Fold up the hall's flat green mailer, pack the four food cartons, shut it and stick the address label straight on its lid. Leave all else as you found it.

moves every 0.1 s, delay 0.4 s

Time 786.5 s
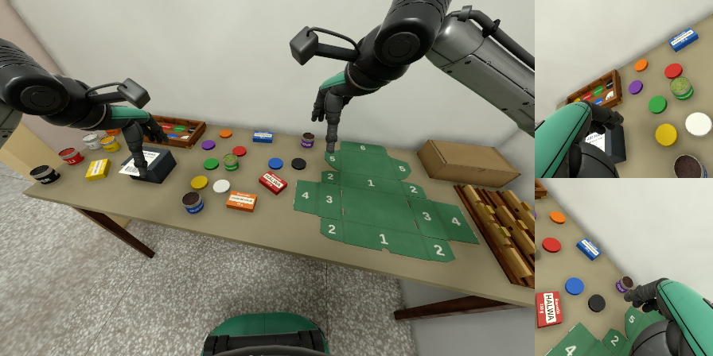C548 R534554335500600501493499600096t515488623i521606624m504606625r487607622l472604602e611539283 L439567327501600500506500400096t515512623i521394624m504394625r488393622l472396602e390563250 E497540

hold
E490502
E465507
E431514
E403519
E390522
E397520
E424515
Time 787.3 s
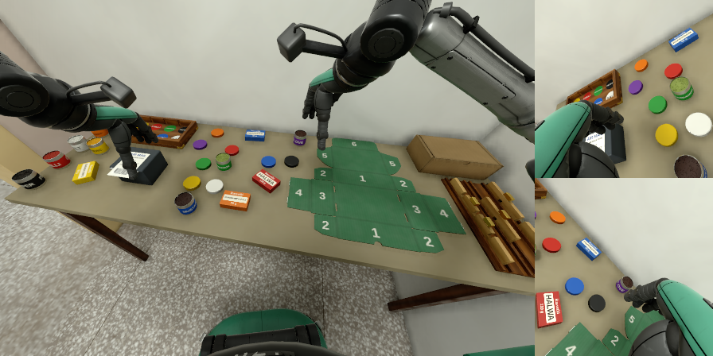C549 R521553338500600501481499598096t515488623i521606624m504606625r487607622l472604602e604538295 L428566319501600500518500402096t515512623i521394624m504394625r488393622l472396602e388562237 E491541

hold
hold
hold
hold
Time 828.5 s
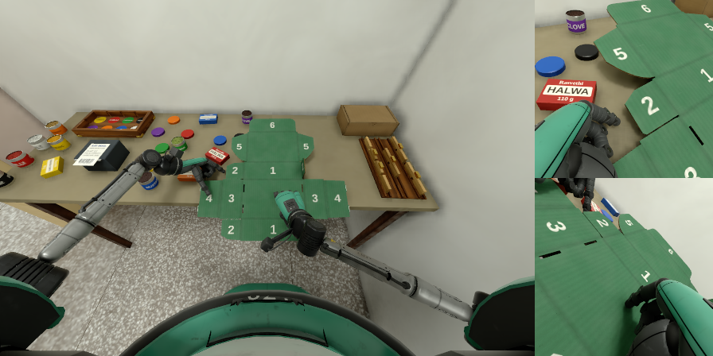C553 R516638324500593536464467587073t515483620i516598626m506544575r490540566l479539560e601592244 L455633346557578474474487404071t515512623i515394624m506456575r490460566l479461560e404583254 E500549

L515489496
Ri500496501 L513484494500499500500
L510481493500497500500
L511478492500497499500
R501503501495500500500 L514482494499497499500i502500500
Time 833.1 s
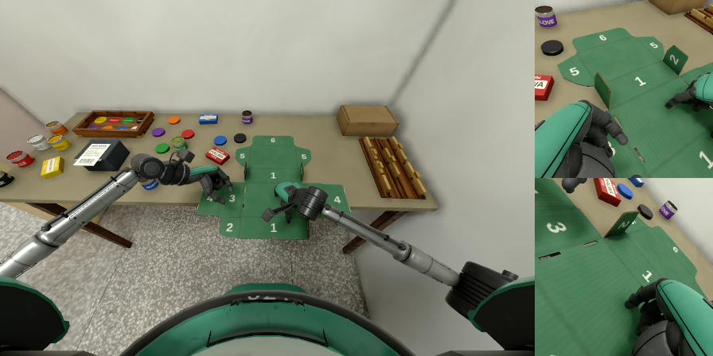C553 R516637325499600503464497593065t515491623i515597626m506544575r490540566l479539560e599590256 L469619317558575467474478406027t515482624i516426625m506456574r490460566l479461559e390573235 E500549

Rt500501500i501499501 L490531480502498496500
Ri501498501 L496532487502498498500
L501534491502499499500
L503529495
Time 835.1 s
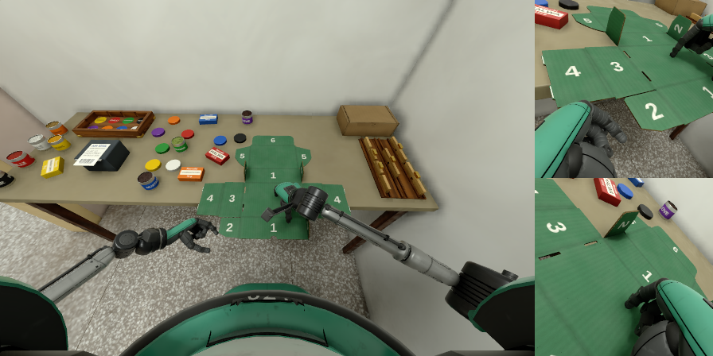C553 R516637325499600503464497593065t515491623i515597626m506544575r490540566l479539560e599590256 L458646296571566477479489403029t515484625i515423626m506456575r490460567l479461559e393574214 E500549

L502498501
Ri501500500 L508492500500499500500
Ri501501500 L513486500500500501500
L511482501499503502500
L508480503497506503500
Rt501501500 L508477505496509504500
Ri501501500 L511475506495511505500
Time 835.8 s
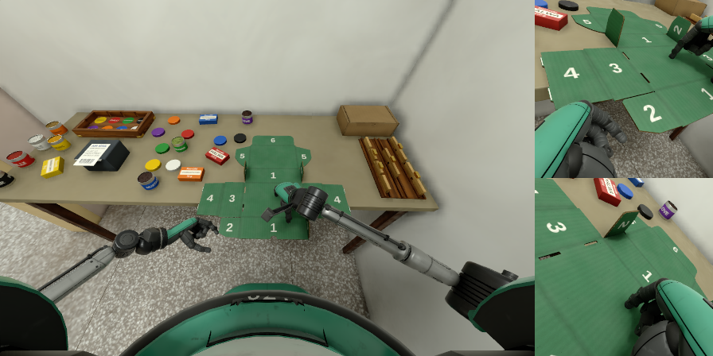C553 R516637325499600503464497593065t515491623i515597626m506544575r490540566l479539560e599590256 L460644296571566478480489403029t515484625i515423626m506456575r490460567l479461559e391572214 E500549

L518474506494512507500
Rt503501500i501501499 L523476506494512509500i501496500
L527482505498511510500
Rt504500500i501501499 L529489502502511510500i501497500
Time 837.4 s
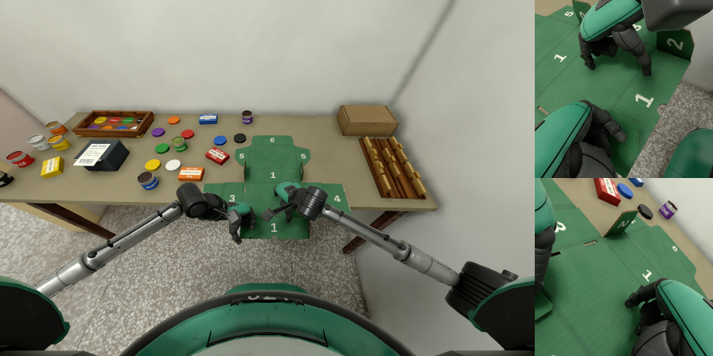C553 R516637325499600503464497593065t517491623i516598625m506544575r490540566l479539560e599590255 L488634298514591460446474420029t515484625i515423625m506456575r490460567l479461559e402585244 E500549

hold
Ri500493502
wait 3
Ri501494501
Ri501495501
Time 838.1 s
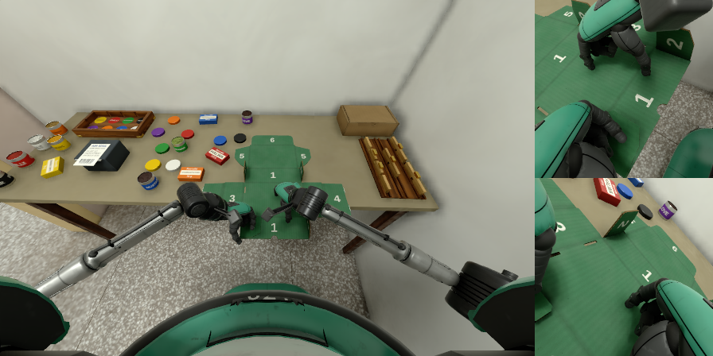C553 R516637325499600503464497593065t517491623i515597626m506544575r490540566l479539560e599590256 L488634298515591460446474420029t515484625i515423625m506456575r490460567l479461559e402585244 E500549

hold
Ri501496501 Li500500501
hold
hold
Ri501497501
hold
Ri501497500
Ri501498500
Li500499499
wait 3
Ri501497501
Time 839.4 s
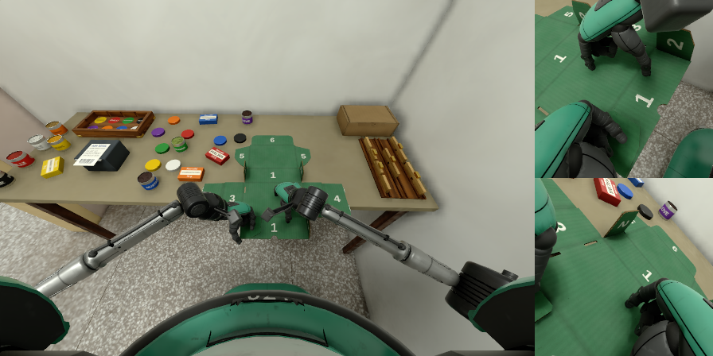C553 R516637325499600503464497593065t518491623i515598625m506544575r490540566l479539560e599590255 L488634298515591461446474420029t515484625i515424626m506456575r490460567l479461559e402585244 E500549

hold
Ri501496501
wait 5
Ri501496501
hold
Li500499501
hold
Ri501495501
hold
hold
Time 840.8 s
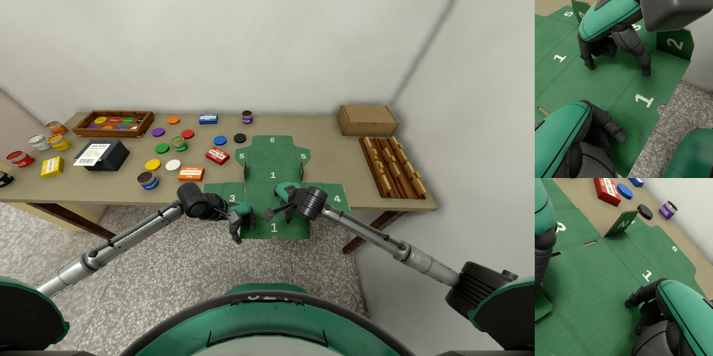C553 R516637325499600503464497593065t518491623i515598626m506544575r490540566l479539560e599590255 L488634298515591460446474420029t515484625i515423625m506456575r490460567l479461559e402585244 E500549

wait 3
Li499499500
R501502499 L500495501t501495500i500505500
R501487499i501494501 L500475501501500500500t500494500
R500474500497498499500e505492511 L503460500502500500500t500498499i500503499r500500499
R500473501499493500500t498498501i500505499 L508465497506501498500t501490498i501511498m500500498r500500498l500500499
R499482502499488500500t497497501i499512498 L513478496510502497500t500499500i500501500m500500499r500500499l500500501
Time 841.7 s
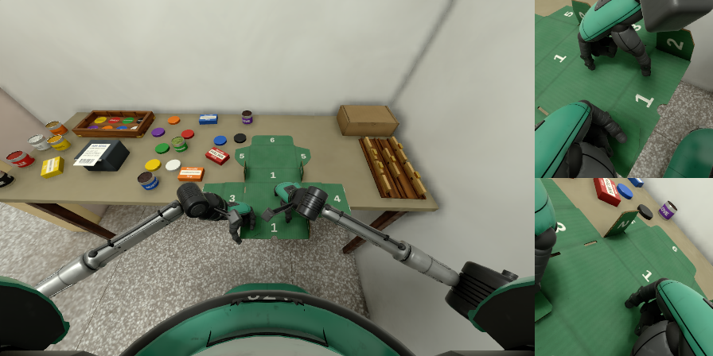C553 R516637325500600503464497593065t518491623i516598626m506544575r490540566l479539560e599590255 L488633298515591460446474420028t515483625i515424626m506456575r490460567l479461559e402585244 E500549

R498491503499484499500i499512497 L517490495514502496500m500500501l500500501
R498496504499481499500 L520496495516503495500m500500501r500500501
R498499504499481500500t499499500 L520499495516503495500t500501500
R498498504499481500500 L520500495517503495500
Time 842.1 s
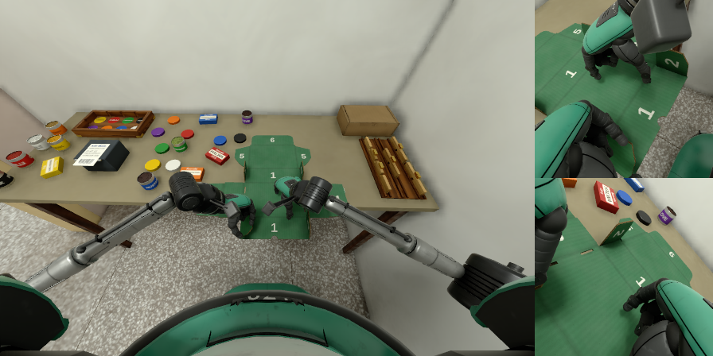C553 R516628325500600501455499590068t517489623i516599626m506544575r490540566l479539560e601586259 L491620297516594468444482419015t515475624i516433625m506456573r490460565l479461559e400583245 E500549

R498499504499481500500 L518502494517502495500
R498499504499481500500 L515505494517503495500
R498500504500482500500 L511509494518503495500
R498501504500482500500 L508513494518503494500
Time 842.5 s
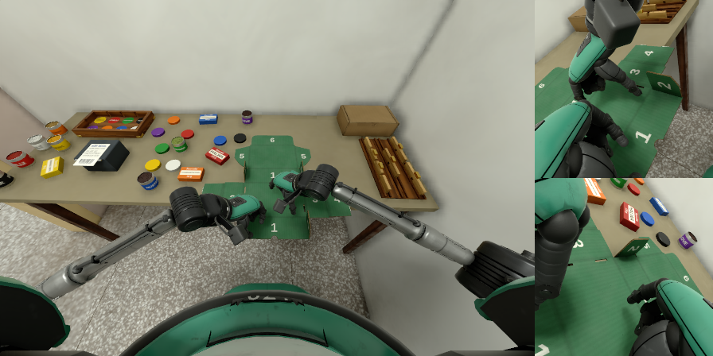C553 R515627327502600500432501574072t515487623i515605623m506544575r490540566l479539560e603582264 L500619296522597491441506420020t515478624i515429626m506456574r490460566l479461560e402586239 E500549

R498503503499483500500 L505516493518503494500
R498503503499483500500 L502519494518503495500
R498503504500483500500 L500521494518503495500
R498503504500483499500 L500522494518503494500
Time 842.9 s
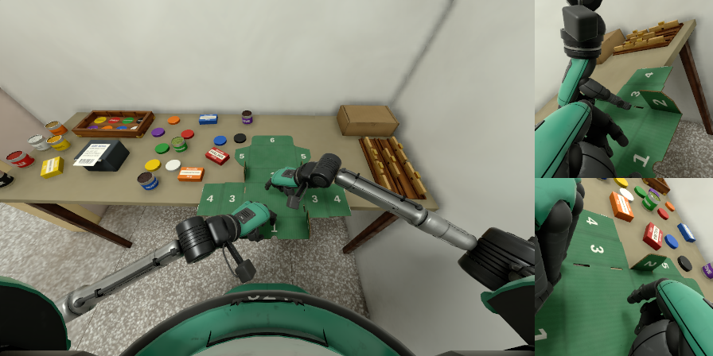C553 R514626328502600500417502555072t515488623i515605623m506544575r490540566l479539560e604578268 L505621295528595512439527426020t515478624i515429626m506456574r490460566l479461560e402587229 E500549

R498503504499483499500 L500522494519503494500
R498505503499483500500 L500522495518503495500
R499508503500486500500 L500520498515502496500
R499513502500490500500 L500516503511502496500
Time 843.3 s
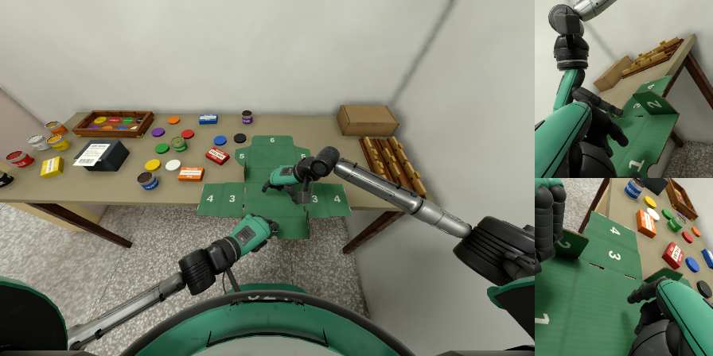C553 R514628330503600500405503532072t515488623i515605623m506544575r490540566l479539560e601577273 L506629294536587535439550439020t515478624i515429626m506456574r490460566l479461560e405587214 E500549

R500519501500494500500 L500510510507501498500
R500521500 L500505513
R500513500 L500502509
hold
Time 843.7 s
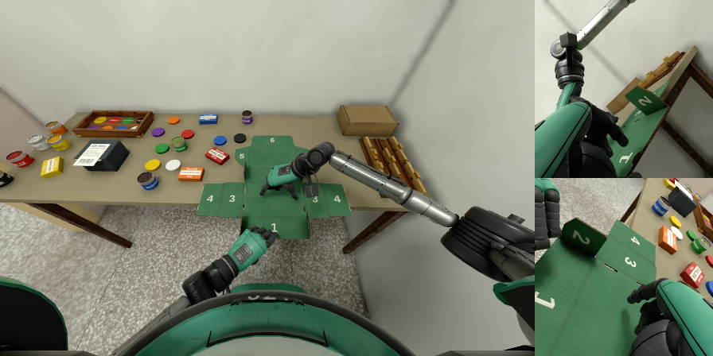C553 R513631331504600500401504510072t515488623i515605623m506544575r490540566l479539560e597577276 L506638293542573553441567455020t515478624i515429626m506456574r490460566l479461560e418590200 E500549

R500502499500500499500
hold
hold
hold
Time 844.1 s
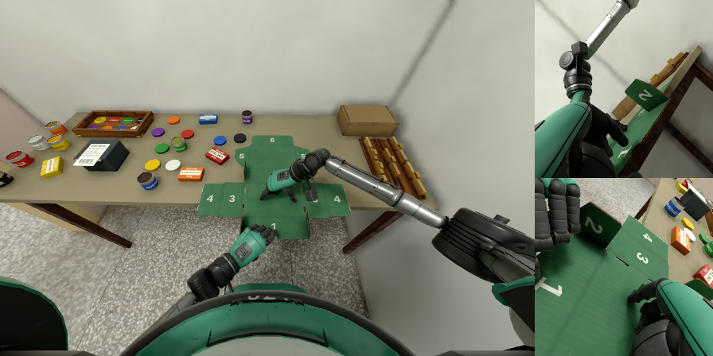C553 R513637331503600500400503506072t515488623i516606623m506544575r490540566l479539560e596579275 L506640297543570556441569458020t515478624i515429626m506456574r490460566l479461560e420592202 E500549

L500499500
Ri500499500
hold
Ri500497501
Ri501496502 L500500500
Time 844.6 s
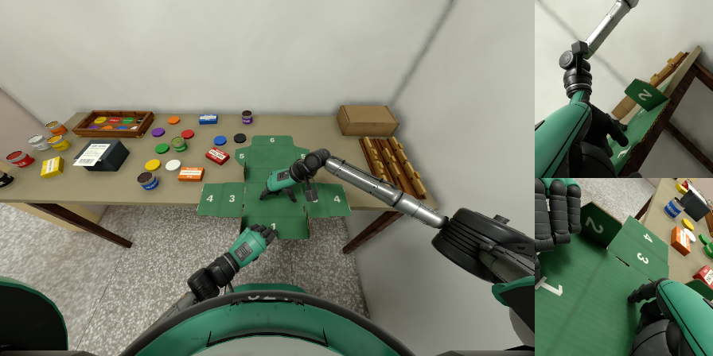C553 R512637331503600500400503506072t515488623i515606623m506544575r490540566l479539560e596579276 L506640297543570556441569458020t515478624i515429626m506456574r490460566l479461560e420592202 E500549

Ri501494502
Ri501492502
hold
Ri500492502
Ri500491503
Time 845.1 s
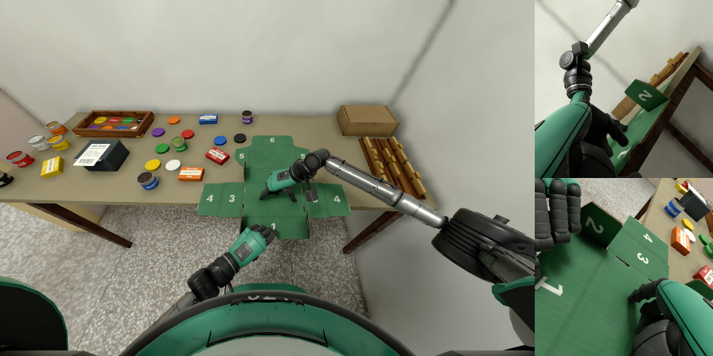C553 R512637331503600500400503506072t515488623i515605624m506544575r490540566l479539560e596579276 L506640297543570556441569458020t515478624i515429626m506456574r490460566l479461560e420592202 E500549

R502503499i500489503
R503506500i501488503
R504508500
R505511499
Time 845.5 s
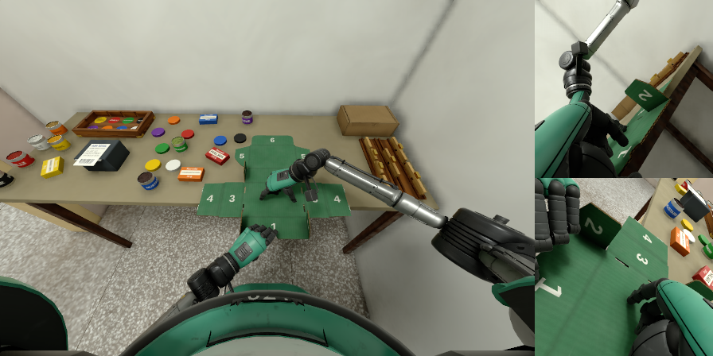C553 R512637331503600500400503506071t515488623i515604624m506544575r490540566l479539560e596579276 L506640297543570556441569458020t515478624i515429626m506456574r490460566l479461560e420592202 E500549

R506512499
R506513499
R505513499
hold
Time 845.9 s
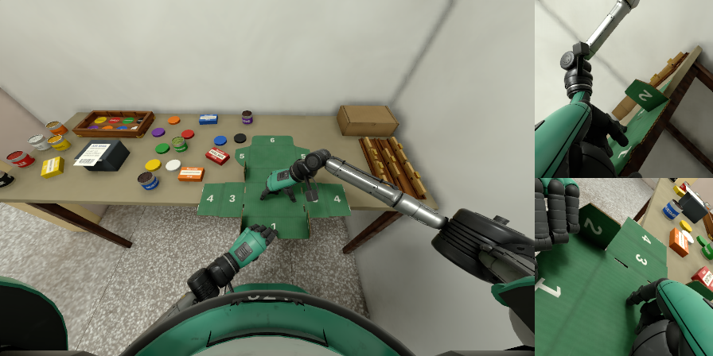C553 R512637332501600501400501506071t515488623i516603625m506544575r490540566l479539560e596579276 L506640297543570556441569458020t515478624i515429626m506456574r490460566l479461560e420592202 E500549

hold
R505514499
R505515499
hold
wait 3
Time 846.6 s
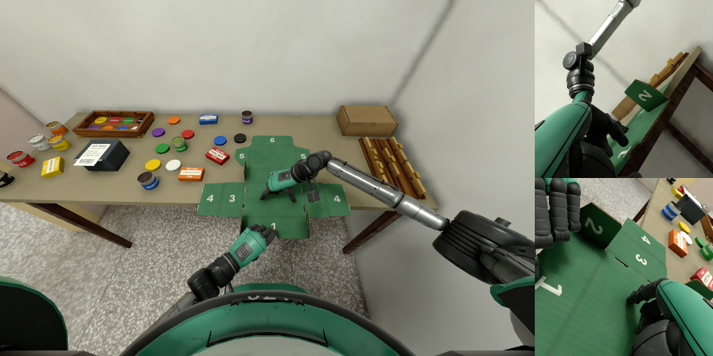C553 R512637332499600501400499506071t515488623i516604624m506544575r490540566l479539560e596579275 L506640297543570556441569458020t515478624i515429626m506456574r490460566l479461560e420592202 E500549

Ri500487503
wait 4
Rt501500500 L500495507499499501500
L501489513498498503500
L502481513495496506500
R505515500 L503475511492493510500
L503473514490492512500
L503475519489491513500t498496500
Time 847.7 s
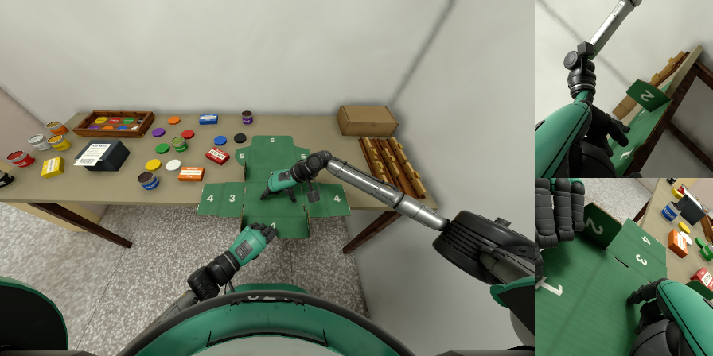C553 R512637332499600501400499506071t515488623i515604624m506544575r490540566l479539560e596579275 L506638299541572556441568457021t515478624i515429626m506456574r490460566l479461560e418592205 E500549

Rt501501500 L503478524488492514500t497494500
L503482527488495514500t496493499
R505516499 L503487531489498512500t496492499
Ri500487503 L503491531490499510500t496491499
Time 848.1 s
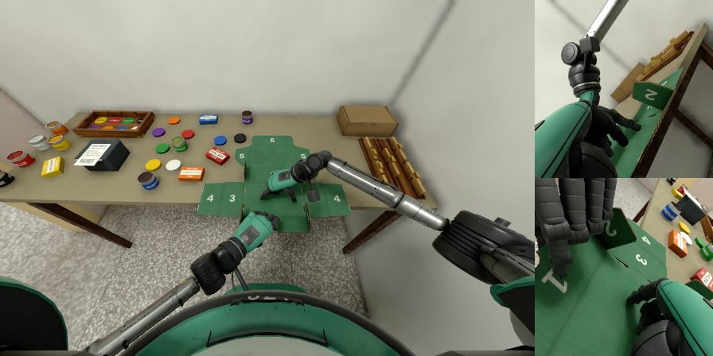C553 R512637332499600501400499506071t515487623i515604624m506544575r490540566l479539560e596579276 L506628304523584549437551441025t517482625i515429626m506456574r490460566l479461560e411593218 E500549

L502495522494500506500t496491499
Lt496491498
hold
hold
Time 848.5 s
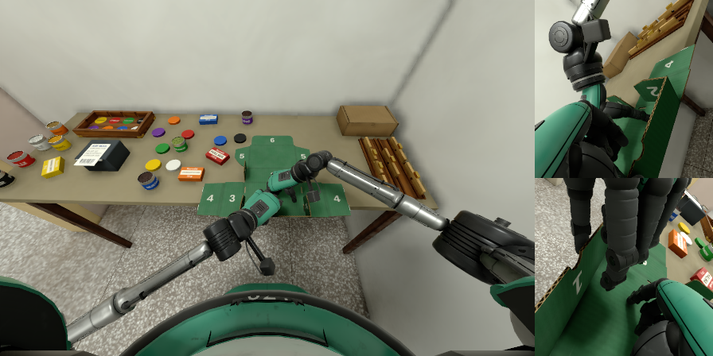C553 R512637332499600501400499506072t515487622i515604624m506544575r490540566l479539560e596579276 L507623314505594534433529431023t516481625i515429626m506456574r490460566l479461560e416596238 E500549

Rt501502500
Rt501503500 L501500504
Rt501504501
Rt501505501
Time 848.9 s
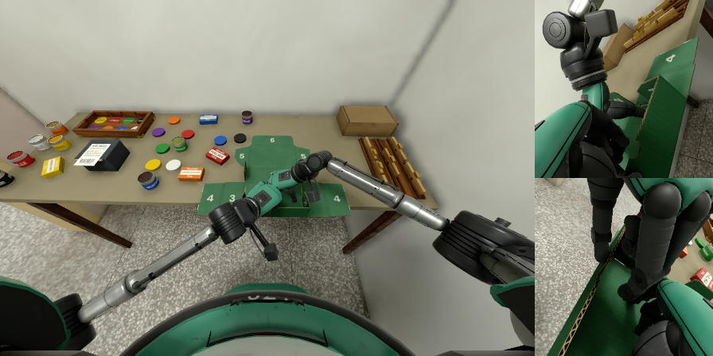C553 R513637332499600501400499506072t515487622i515604624m506544575r490540566l479539560e596579276 L507623316503594533432526431020t515477624i515429626m506456574r490460566l479461560e417596241 E500549

L500497502
L498484492500501500500
L494471483499502500500
Rt501504501 L482466488496505501500t499497499
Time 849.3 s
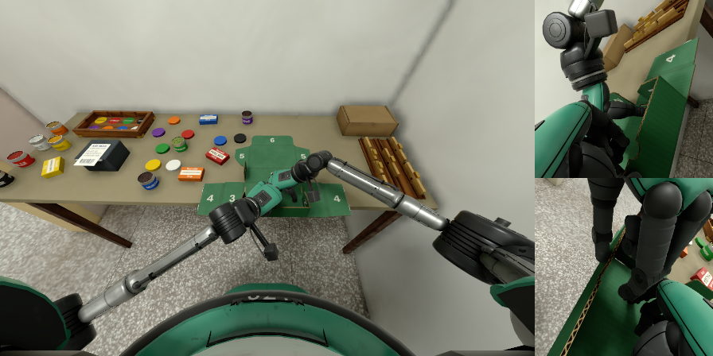C553 R513637332500600501400499506072t515488622i515604624m506544575r490540566l479539560e596579276 L507622316503594533432526431019t514477624i515429626m506456574r490460566l479461560e417596241 E500549

L471469500493508501500t501503501
L464474509492510501500t502505501
L463478514491512501500t502505501
L470484521490513501500
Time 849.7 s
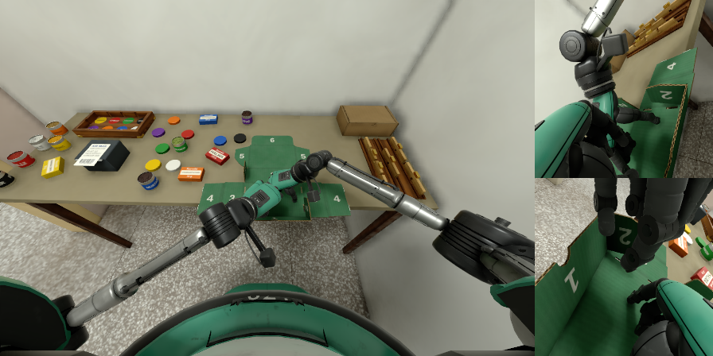C553 R513637332500600501400500506071t515488622i515605624m506544575r490540566l479539560e596579276 L503612311504595531430525433015t513472623i515429626m506456574r490460566l479461560e412594241 E500549

L479491529490513501500
L487499537490514501500
L492503542489515501500
L495506544489515501500
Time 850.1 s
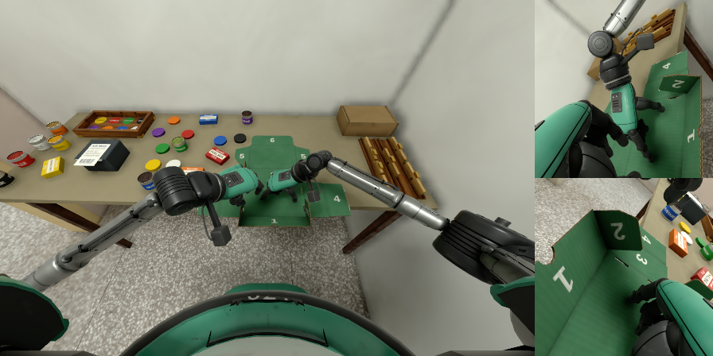C553 R513637332500600501400500506071t515488622i515605624m506544575r490540566l479539560e596579276 L489603314506598518419516444020t515477624i515429626m506456574r490460566l479461560e398580248 E500549

L496506544489515501500
L497507543489515501500
L497507543490514501500
L496509544490513501500
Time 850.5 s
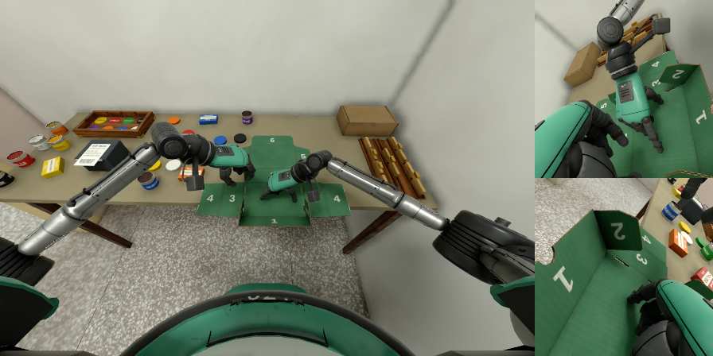C553 R513637332500600501400500506071t515488622i515605624m506544575r490540566l479539560e596579276 L485603330507600502408507461020t515477624i515429626m506456574r490460566l479461560e403577263 E500549

L496510544491512502500
L497514544494508501500
L498518543498504501500
Rt500504500 L498515530500501501500
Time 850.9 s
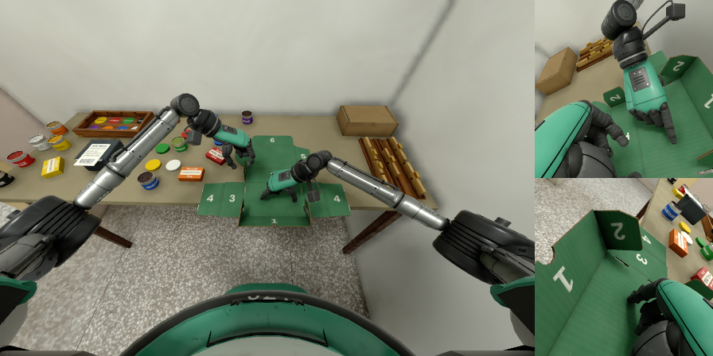C553 R513637332500600501400500506071t515488622i515605624m506544575r490540566l479539560e596579276 L483606347505599485402502481020t515477624i515429626m506456574r490460566l479461560e417573281 E500549

L498508513
Rt500504501
Ri499486503
Rt500504501
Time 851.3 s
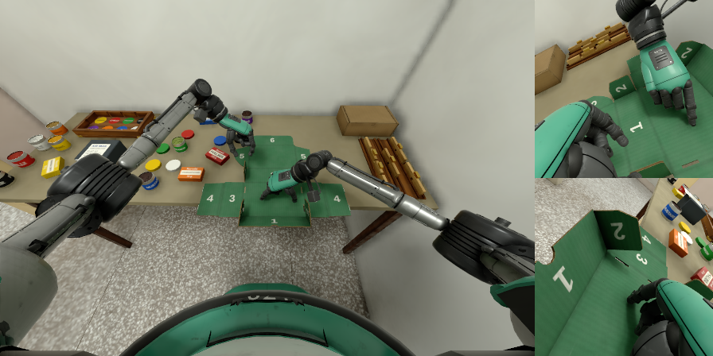C553 R513637332500600501400500506071t516488622i516605624m506544575r490540566l479539560e596579275 L482611362503598479401500490020t515477624i515429626m506456574r490460566l479461560e434564294 E500549

hold
hold
L499503504
L499504504
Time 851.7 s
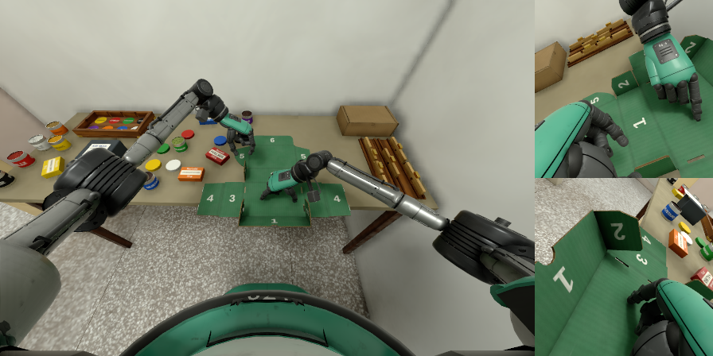C553 R513637332500600501400500506072t515488622i515605624m506544575r490540566l479539560e596579275 L482612363502598480401500489020t515477624i515429626m506456574r490460566l479461560e434564294 E500549

hold
hold
L500501502
hold
Ri500486504
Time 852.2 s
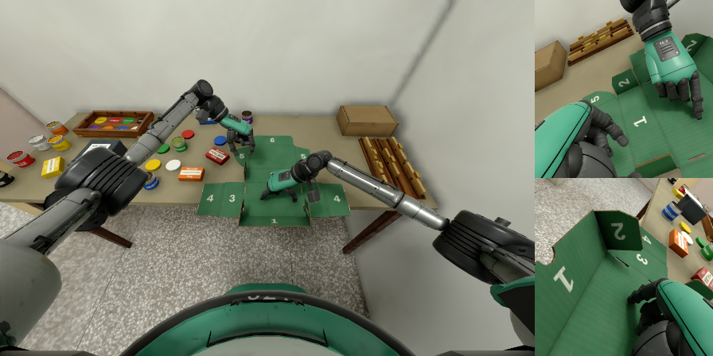C553 R513637332500600501400500506071t515488622i515605624m506544575r490540566l479539560e596579276 L482612363502598480401500489020t515477624i515429626m506456574r490460566l479461560e435563295 E500549

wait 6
Ri501487503
hold
Ri501488503
L500507500
Ri500487503 L500519498
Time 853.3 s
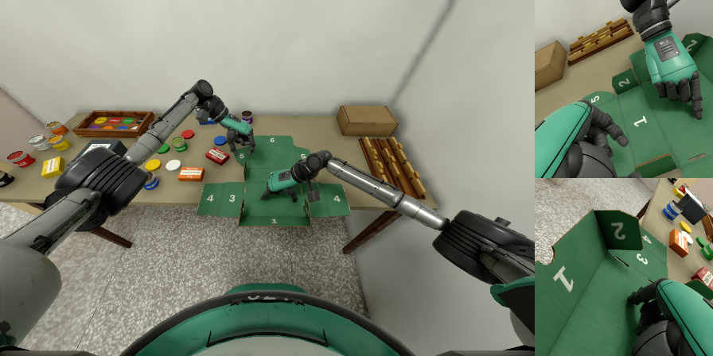C553 R513637332500600501400500506071t515488622i515605624m506544575r490540566l479539560e596579276 L482612363502598480401500489020t515477624i515429626m506456574r490460566l479461560e435563295 E500549

Ri500486503 L500526497
L500525497
L500522498
L500521497
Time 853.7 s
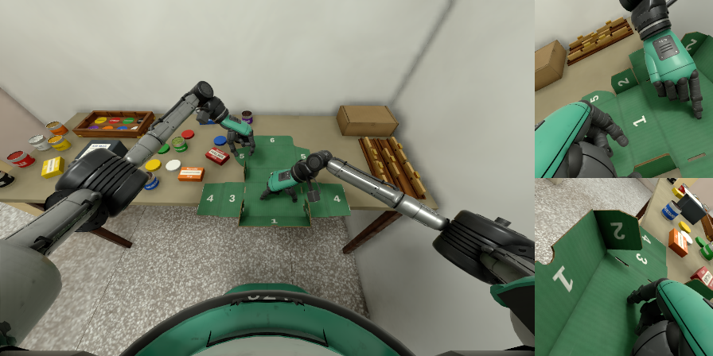C553 R513637332500600501400500506071t515488622i516605624m506544575r490540566l479539560e596579276 L482617362502598480401500489020t515477624i515429626m506456574r490460566l479461560e435565294 E500549

L500516498
L500509500
hold
hold
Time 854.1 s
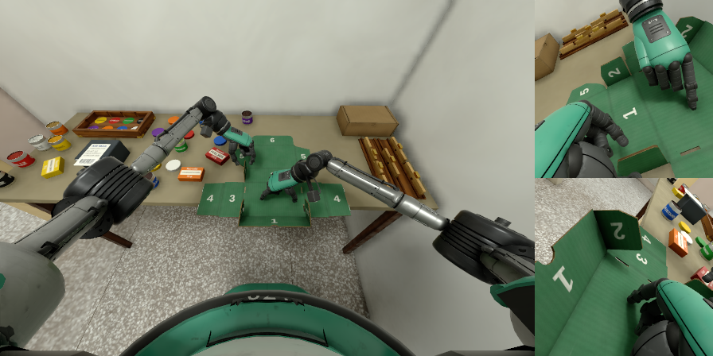C553 R513637332500600501400500506071t515488622i516605624m506544575r490540566l479539560e596579276 L482625361502598480401500489020t515477624i515429626m506456574r490460566l479461560e436568292 E500549

hold
hold
Rt499504501
L500500502
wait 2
Ri500486503
hold
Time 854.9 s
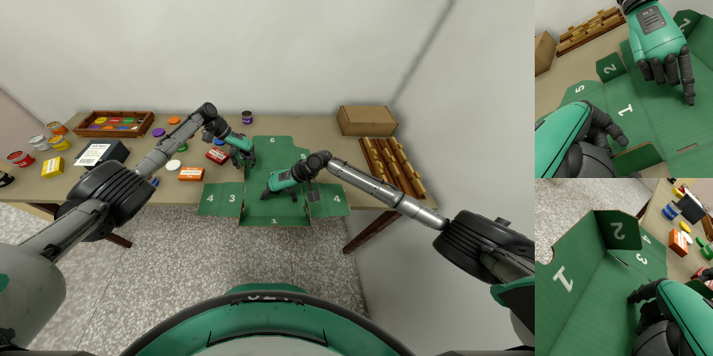C553 R513637332500600501400500506071t515488622i515605624m506544575r490540566l479539560e596579276 L482627360502598480401500489020t515477624i515429626m506456574r490460566l479461560e436569292 E500549

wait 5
Lt500496500i500505500
Lt500495500i500506500
Li500506500
Lt500496500i500506500
Lt500497500i500506500
Lt500497500i501506500
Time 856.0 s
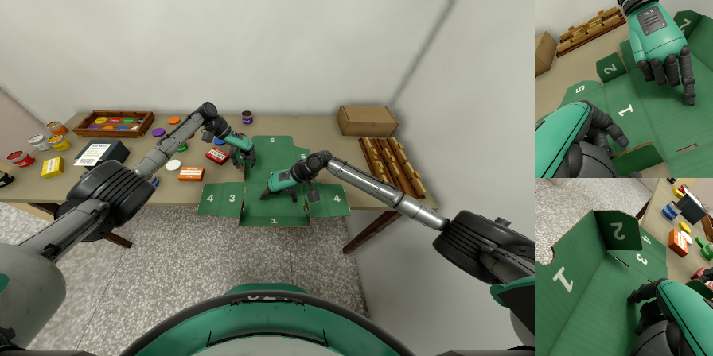C553 R513637332500600501400500506071t515488622i515605623m506544575r490540566l479539560e596579276 L482627360502598480401500489015t515475624i515432626m506456574r490460566l479461560e436569292 E500549

Lt500496500i501507500
Lt500496500i501506500
Lt500496500i501507499
Lt500496500i501506499
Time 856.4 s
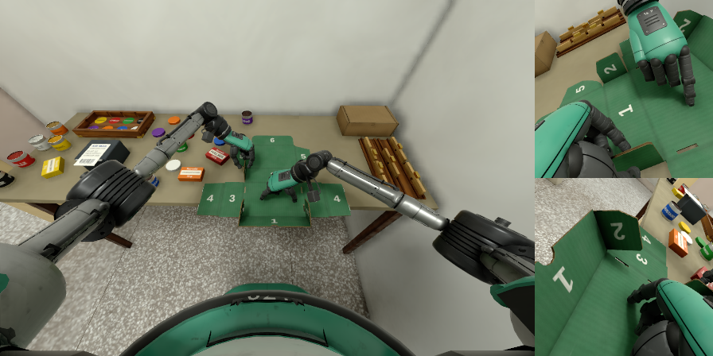C553 R513637332500600501400500506071t515488622i515605623m506544575r490540566l479539560e596579276 L482627360502598480401500489007t515470624i516440626m506456574r490460566l479461560e436569292 E500549

Lt500496500
Lt500496500i500502500
Lt500499500
Lt501488496i502512495m500500499r500500499l500500499
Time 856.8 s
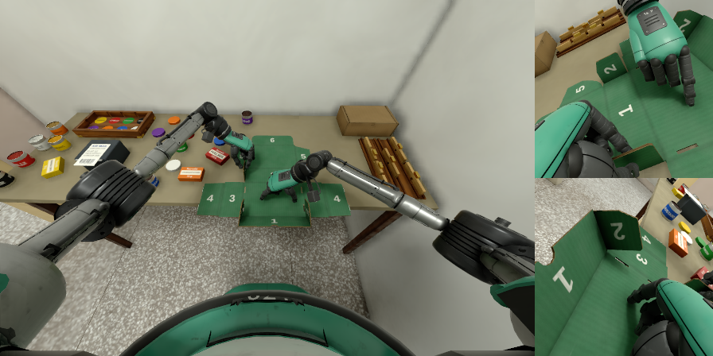C553 R513637332500600501400500506071t515488622i515605623m506544575r490540566l479539560e596579276 L482627360502598480401500489000t515466624i517447625m506456574r490460566l479461560e436569292 E500549

Lt503474488i505527485m500500497r500500497l500500497
Lt505462478i508537474l501500497
Lt505463479i507535476m500500497r500500497
Li508536476m500500497r500500497l501499497
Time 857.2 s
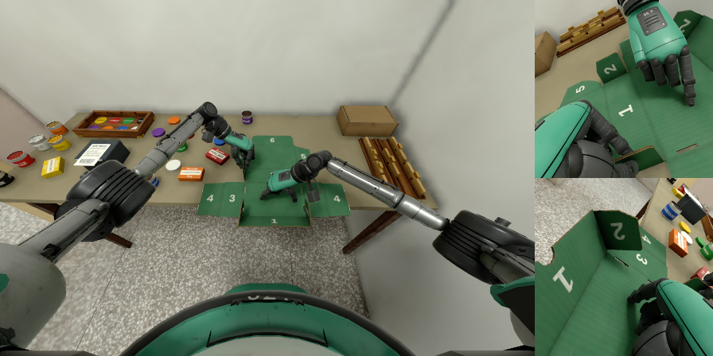C553 R513637332500600501400500506071t515488622i515605623m506544575r490540566l479539560e596579276 L482627360502598480401500489000t515463624i518450625m506456574r490460566l479461560e436569292 E500549

L500500502m500500497r500500497
Li508536475m500500497r500500497l500500498
Lm500500497r500500497l500500498
hold
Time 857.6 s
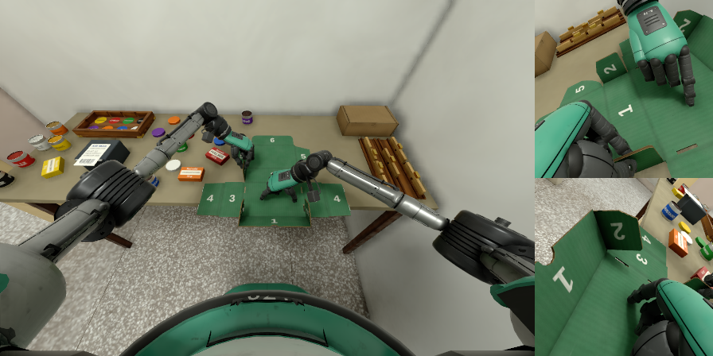C553 R513637332500600501400500506071t515488622i515605623m506544575r490540566l479539560e596579276 L482627360502598480401500489000t515461623i517450625m506456570r490460562l479461557e436569292 E500549

Lm500500497r500499498l500499498
hold
hold
L500498497508500501500m500499498r499499499l500499498
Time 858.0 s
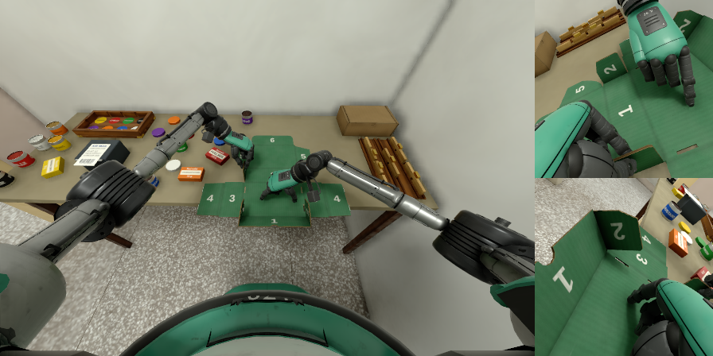C553 R513637332500600501400500506071t515488622i515605623m506544575r490540566l479539560e596579276 L482627360502598480401500488000t515461623i517450625m506456566r491460559l479460553e436569292 E500549

L500495492516500502500
Rt500504500 L499494488519501502500e459518472
L500495487519501501500r500499499e464512473
Rt500504501 L501496486519500501500
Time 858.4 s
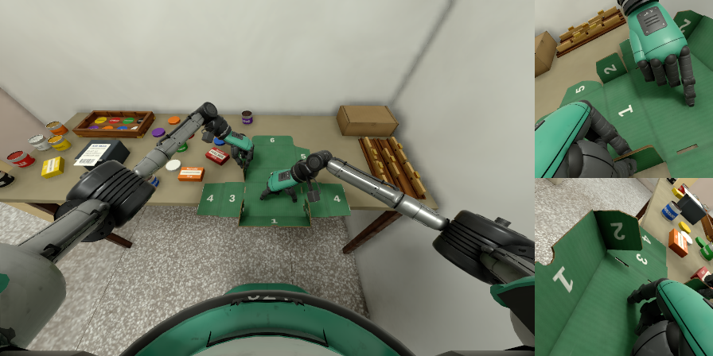C553 R512637332500600501400500506071t515488622i515605623m506544575r490540566l479539560e596579275 L482626360502599484401500488000t515461623i517450625m506456564r490459557l479459552e433571290 E500549

L501497486519500502500
R504516499 L501499485518501502500
L500500485519501502500
L500502485519500502500
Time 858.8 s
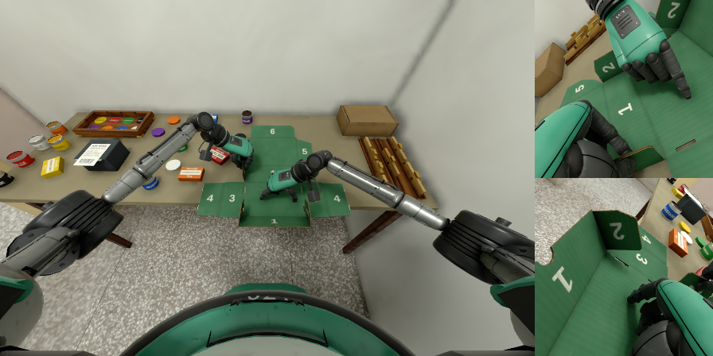C553 R513637332500600501400500506072t516488622i516605623m506544575r490540566l479539560e596579275 L482624355498599513401500488000t514461623i517450625m506455563r490458556l478459551e417577277 E500549

Rt499504501 L501502485519500502500
Rt499505501 L501503485519501502500
L501504486517501502500
Rt499504500 L500503491511501501500
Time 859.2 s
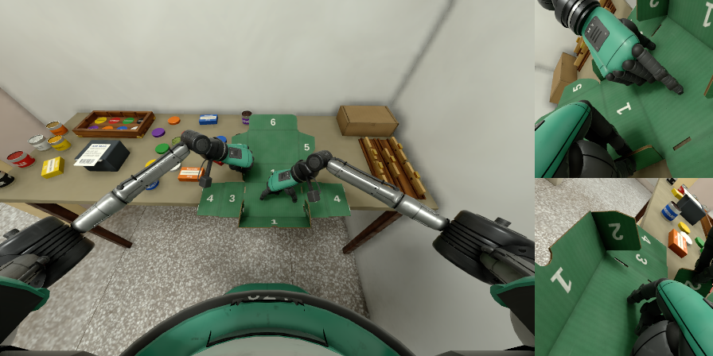C553 R513637332500600501400500506072t516488622i516605624m506544575r490540566l479539560e596579275 L482623349495590544401500488000t514461623i517450625m506455563r490458556l478459551e408580266 E500549

hold
Rt499505501
Rt499504501
hold
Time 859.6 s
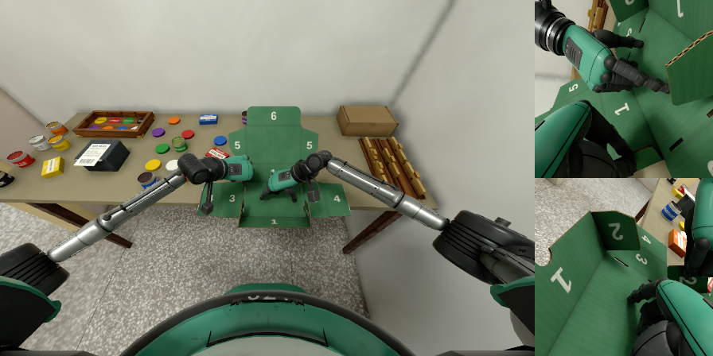C553 R513637332500600501400500506071t515488622i515605623m506544575r490540566l479539560e596579275 L482623345494579561401500489000t515461623i517450625m506455563r490458556l478459551e403582256 E500549

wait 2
Ri499486504
hold
Ri499486503
hold
